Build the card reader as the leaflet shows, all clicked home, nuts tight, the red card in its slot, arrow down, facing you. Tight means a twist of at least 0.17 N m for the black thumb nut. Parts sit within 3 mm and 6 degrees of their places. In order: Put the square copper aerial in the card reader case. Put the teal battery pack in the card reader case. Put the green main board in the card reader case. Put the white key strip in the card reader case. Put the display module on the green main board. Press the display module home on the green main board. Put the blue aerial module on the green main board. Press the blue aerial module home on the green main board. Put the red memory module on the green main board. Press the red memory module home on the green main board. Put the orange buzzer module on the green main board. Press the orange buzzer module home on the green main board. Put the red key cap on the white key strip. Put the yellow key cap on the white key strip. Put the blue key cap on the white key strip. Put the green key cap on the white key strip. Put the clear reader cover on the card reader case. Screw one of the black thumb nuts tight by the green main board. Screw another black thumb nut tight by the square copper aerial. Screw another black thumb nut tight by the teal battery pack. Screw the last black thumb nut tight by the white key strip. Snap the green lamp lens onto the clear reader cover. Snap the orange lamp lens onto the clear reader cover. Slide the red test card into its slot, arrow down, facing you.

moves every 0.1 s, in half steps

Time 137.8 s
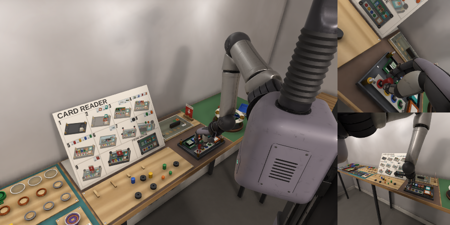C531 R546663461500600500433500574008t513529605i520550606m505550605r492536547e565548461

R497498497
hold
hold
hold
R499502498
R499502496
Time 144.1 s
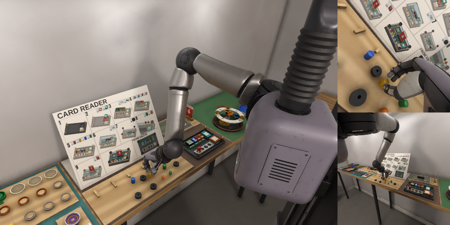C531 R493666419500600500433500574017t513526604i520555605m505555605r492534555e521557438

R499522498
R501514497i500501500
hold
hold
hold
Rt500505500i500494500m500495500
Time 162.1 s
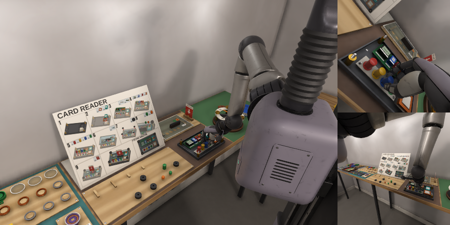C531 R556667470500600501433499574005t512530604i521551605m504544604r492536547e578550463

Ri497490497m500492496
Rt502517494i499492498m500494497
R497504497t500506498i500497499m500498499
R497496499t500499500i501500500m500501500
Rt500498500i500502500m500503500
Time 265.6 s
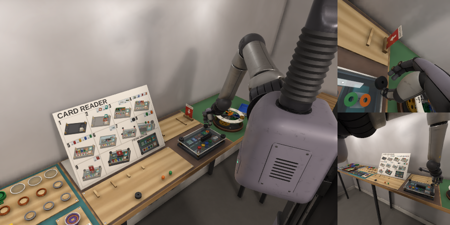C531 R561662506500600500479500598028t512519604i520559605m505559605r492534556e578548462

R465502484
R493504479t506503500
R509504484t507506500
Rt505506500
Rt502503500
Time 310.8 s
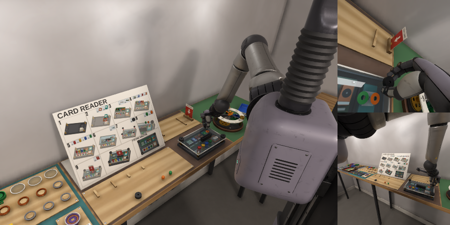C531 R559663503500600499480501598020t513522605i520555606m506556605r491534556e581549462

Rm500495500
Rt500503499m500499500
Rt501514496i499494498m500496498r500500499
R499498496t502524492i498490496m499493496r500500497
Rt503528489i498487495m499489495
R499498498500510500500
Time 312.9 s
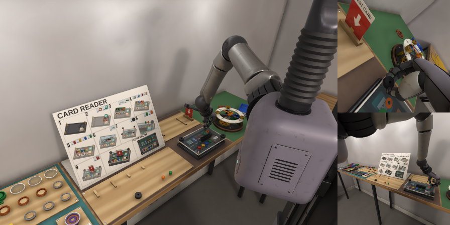C531 R559664503500600499566500575012t504527603i522551605m504552604r491536547e563551462

R497496499500518500500t520524490i496487495m500491496
R498496501500518500500
R498498501500518500500i496486494
R498496501500518500500
R498496501500518500500
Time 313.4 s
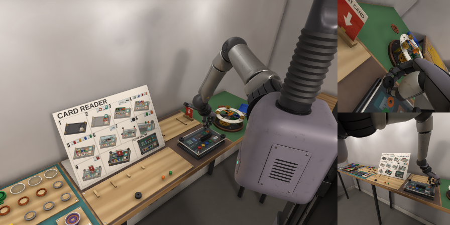C531 R559664503500600499574500567012t504527603i522551605m504551604r491536547e563552462

R498496501500518500500
R498496501500516500500i495484494
R498496501500516500500
R499498498500500500500
Ri497483493m500495497
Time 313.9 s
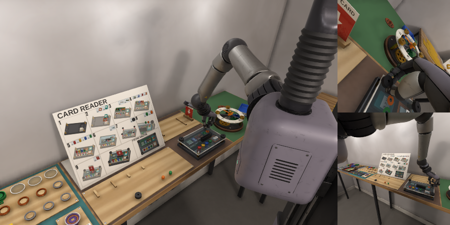C531 R560664502500600499581500558010t507527603i519552606m505548603r491536547e564553463

hold
Rt517524489m500498499
hold
R498500501500500500500
Ri496482492m500499500
hold
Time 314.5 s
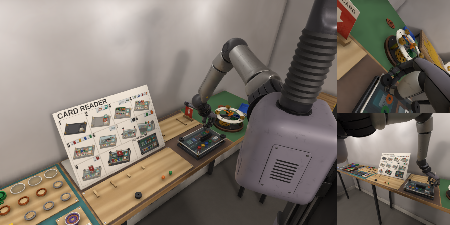C531 R560664501501600499580500560009t510528603i521553606m505546602r491536547e564553463

Rt515522490m500498499
hold
Rt508512497i497490497m500499500
Rt499500500i500500501m500501501
Rt500499500i500502500m500503501
Rt501498500i500503500m500504501
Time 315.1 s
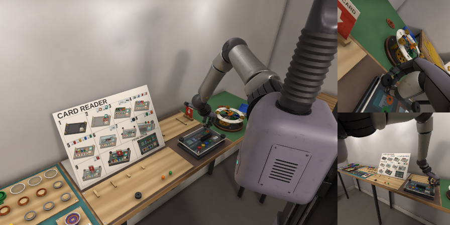C531 R560664502501600499580500560011t508526604i522554606m504545602r491536547e564553463

Rt502497499i500504499m500506500
Rt503493500i500506499m500510501r500499502
Rt505493500i499504499m501511502r500499504
Rt506494501i499502500m501508503r500499504
Rr500499505
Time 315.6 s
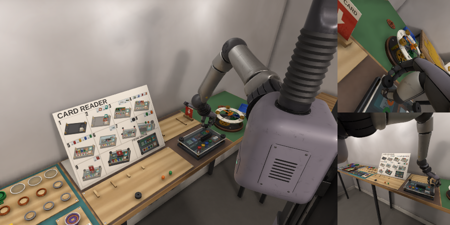C531 R560664502500600499580500560029t513518604i521560605m505559605r491534551e564553463

Rt502499501r500499504
R496498501500486500500r500500503
R489498510501460502500r500500502
R485498513503438501500t500501500i499500500
R488498508502428499500
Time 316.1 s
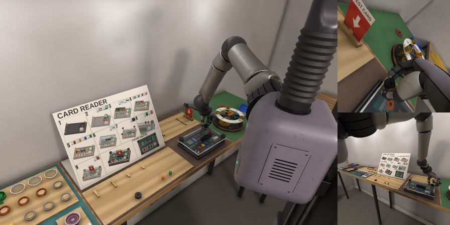C531 R558664504500600499567501574030t514518605i520560605m505559605r491534555e563552462

R494498502500426500500t499501500
R497498499500426500500t499501500
R499498496500424500500
R501498496500424500500e566498507
R501498497500424500500
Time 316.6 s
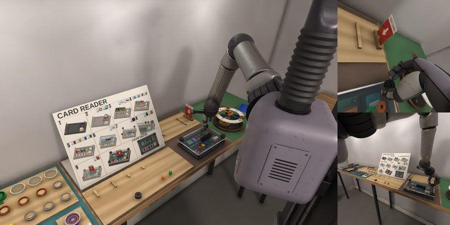C531 R558663504501600499512500599029t513518605i520560605m505559605r491534555e569549462

R499498498500424500500
R499500498500438500500
R499500498500462500500t498502500
hold
hold
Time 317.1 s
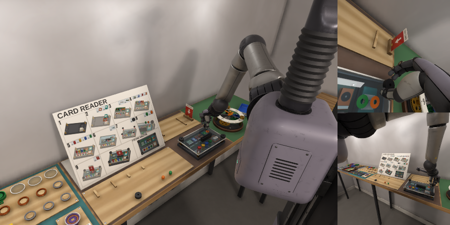C531 R558664504501600499478501598029t513518605i520560605m505559605r491534555e579549463

Rt499502499
Rt499503499
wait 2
R502498499
hold
Rt499503500
hold
Rt499504500
hold
Rt499503499i500496500m500496500
Rt500501499i500495500m500495500
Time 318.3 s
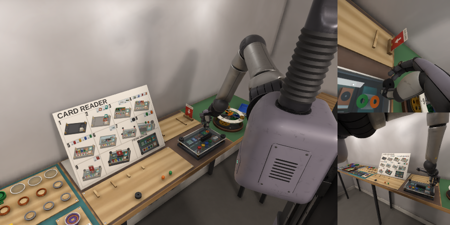C531 R558664504501600500478501598027t513519605i520558605m505558605r491534555e579549463

Rt500501500i500495500m500495500
Rt499501500i500495500m500495500
R500498500t499500500i500495500m500495500
Ri500495500m500495500
Rt499501500i500495500m500495500
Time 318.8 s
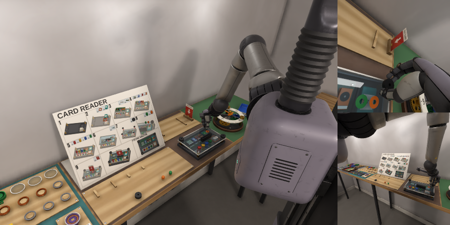C531 R558664504501600500478501598021t513517605i520551605m505550605r491534555e579549463

Ri500495500m500495500
Ri500495500m500499500
Ri500494500
Rt499504499i500496499m500498499
Rt500514497i499496497m499493497r500500499
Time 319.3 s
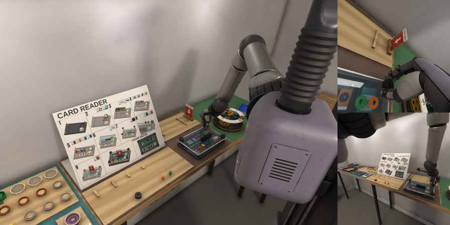C531 R558663504501600500478501598018t513517605i520546606m506549606r491534555e579549463

Rt501522494i498492496m499489495r500500497
hold
R499498498500502500500
R499498498500516500500r500500498
R499498498500532500500t501521494i498491496r500500498
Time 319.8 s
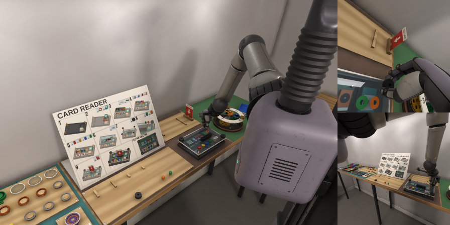C531 R558664504501600499481501598016t514519604i520546605m505548605r491534552e579549463

R499498498502544499500m499489495r500500498
R499498498502548499500t502522494r500500498
R501498497500550500500t504524493m499487494r500501498e461502498
R501498497500548500500t506526492i497491496m500486493r500501498
R501498497500540500500t508527491m500484492r500501498
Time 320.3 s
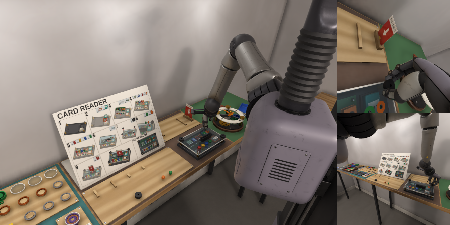C531 R558663504501600500518500598015t508519604i520543604m506550606r491535549e570549462

R501500497500528500500
R501500497500520500500t511527491m497483491r500501499
R503498497500518500500t513527491m499485492r500501499
R501498497500518500500
R501498496500518500500t514527491m495484492
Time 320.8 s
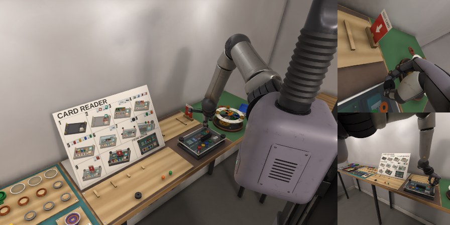C531 R558663504501600500533500594014t507520604i520543604m509550606r491536547e566549462

R501498497500518500500t515527491m495482491
R501500497500518500500
R501500497500518500500t516527490m495482491
R503498497500498500500t509524491m497480489
Rt495516494i498492497m498484493
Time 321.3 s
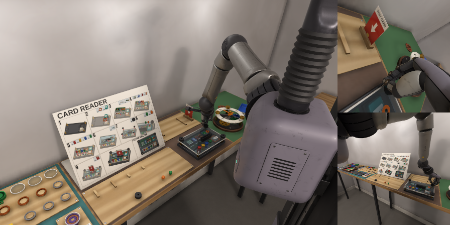C531 R558664505501600501540499592000t523535600i519542604m507546605r491536547e563550462

hold
Ri497489496m499486493
Rt494512495i496488495m503485493
R502496489i496487495
R502490489t494512495i498486495m498483492
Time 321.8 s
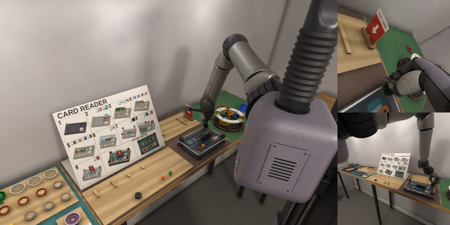C531 R558663506501600501538499592000t521538600i517543605m506546606r491536547e564549462

R502482487t495512495
R502474487t495513494i497485493m498483491
R502470487t495515493m498481490
R500476487i493485493
hold
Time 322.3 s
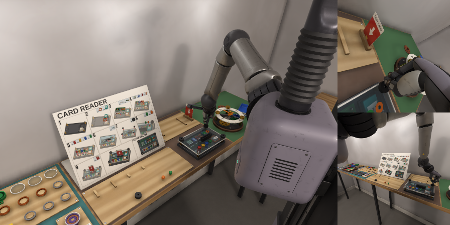C531 R558659504501600500538499592000t518537601i521542606m504533601r491536547e563545460

Rt498515493i495487494m500497497
Rm500503501
Ri495492496
Rt502511495
hold
Rt501505498i497496498m501505502r500500501
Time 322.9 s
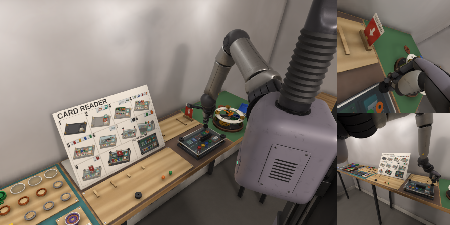C531 R558659504501600500538499593000t513543600i520539604m504531599r491536547e563545460

Rt500490502i500507501m502516505r500499504
Rt499478504i502518502m501527506r500498506
Rt499476504i503519502m500527507r500499505
Ri502514501m500523506r500499505
Ri499506499m499508501
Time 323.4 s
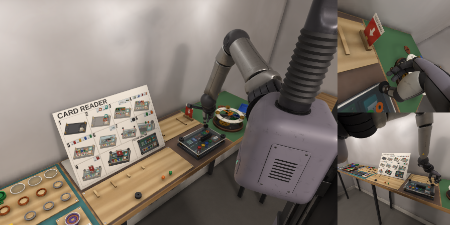C531 R558659504501600500538499593023t512522604i522558607m505558605r491534553e563545460

Rm500503500
hold
Rt501500501m501500500
R501498497500498500500i499500500
R503498495500482500500
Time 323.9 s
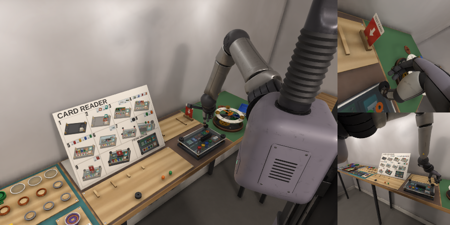C531 R558659504501600500538499593029t512519604i520560606m505560605r491534555e563545460

R505498490500460500500
R507498489500444500500
R504498492500436500500
R501498496500434500500
R499500496500434500500
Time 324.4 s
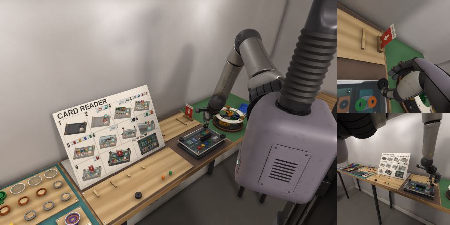C531 R559659503501600500501500600028t513519605i520560606m505560605r491534555e573544461

R499514496500452500500
R499530498500474500500
R499530498
hold
hold
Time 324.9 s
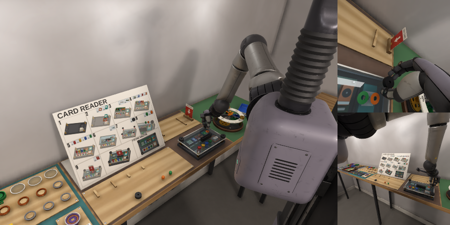C531 R559663503501600500479500598028t513519605i520560606m505560605r491534555e580549462

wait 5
R499498496
hold
hold
hold
Rt500505500i500494500m500495500
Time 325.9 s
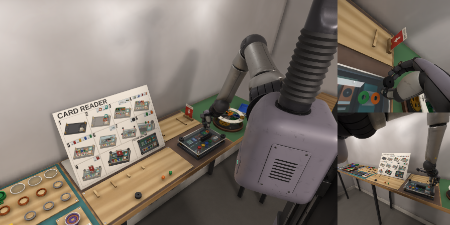C531 R559663503501600500479500598028t513519605i520560606m505560605r491534555e580549462

hold
Rt500505500i500494500m500495500
Rt500502500i500494500m500495500
Rt500502499i500497499m500499499
Rt501512497i499493498m500495498r500500499
R499500498t502522492i498490496m499492496r500500497
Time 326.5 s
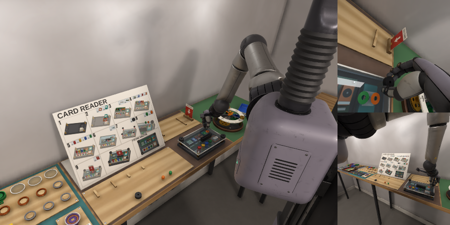C531 R559663503501600500479500598018t513524604i520553606m505554605r491534555e580549462

Rt503526490i498487495m499489495
R500498500500506500500
R500498500500520500500t502524491m500489496r500500498
R500498500502536499500r500500498e479500501
R500498500502546499500r500500498
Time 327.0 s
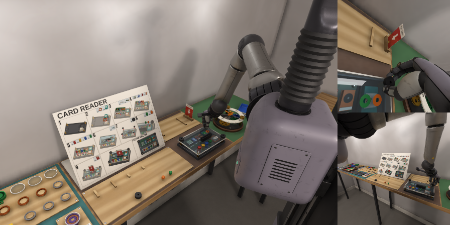C531 R558663503501600501493500600016t511525604i520552605m505554605r491534551e578549463

R502498499502550499500
R502498499500550500500t505525490m499488495r500501498
R502498499500550500500
R502498499500550500500
R502498499502550499500t510524491r500501498
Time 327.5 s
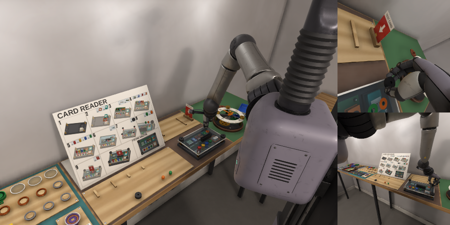C531 R558664503501600500529499596014t506526603i521551605m504554605r491535549e571549462

R504498499502550499500e479508501
R504498499500546500500
R505498496500538500500t514524490m500487494r500501499
R505498496500528500500
R505496496500522500500t517524490i497489496
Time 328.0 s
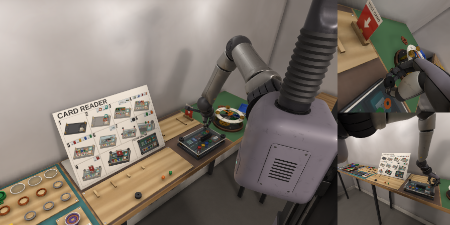C531 R559664503501600501553499585014t506526603i521552605m504554605r491536547e567551463

R501496497500518500500
R499498498500518500500
R498498501500522500500t515524490i496486495m500490496
R496498501502532499500i496484494m501492497
R496498501502542499500
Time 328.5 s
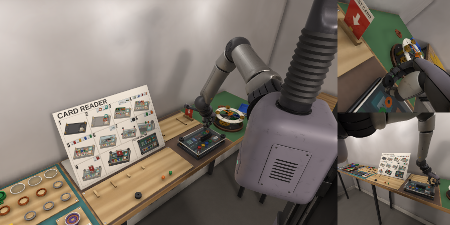C531 R559664502501600501568499573013t507526603i521553606m505551604r491536547e567552463

R496498501501548502500t516524490m500493497
R496496501501546502500
R492496503501536502500
R491496505500526500500
R492496507500520500500t517523490i497483493m500497499
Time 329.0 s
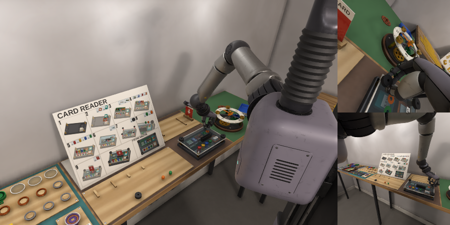C531 R560664502501600500585499553010t508528603i520553605m504547603r491536547e567555463

R492496507503516501500
R492496507503516501500
R490496508503520501500
R491496510501532502500t507523491i497484495m500494498
R491496510501538502500
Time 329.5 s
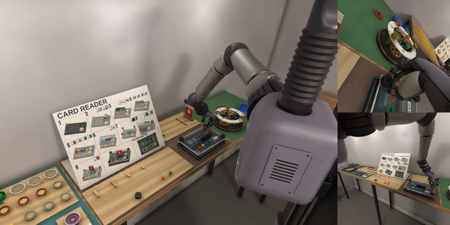C531 R560664501502600500592499540007t506530603i521553606m505546602r491536547e566557464

R492496507503534501500
R492498507503524501500t511521492i496484494m500494497
R492498507503518501500
R492498507501516502500
R492498507501516502500
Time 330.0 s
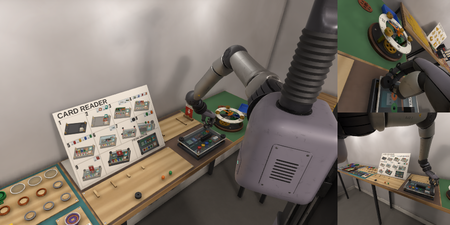C531 R560664502502600500598498520000t502536601i521551606m504546603r491536547e566560464

R492498507501520502500
R492498507503530501500
R492498507503540501500
R491498505503548501500i496484495m500492497
R491498505501550502500
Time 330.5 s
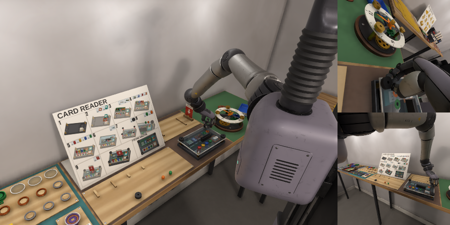C531 R560664502502600500600498493000t502539600i521550606m505545603r491536547e565563464

R492498507501550502500
R490498508501548502500t513513495i496484494m500492496
R489498506503548501500m499490496
R487498506503548501500
R487498506503550501500i498486494m499489495
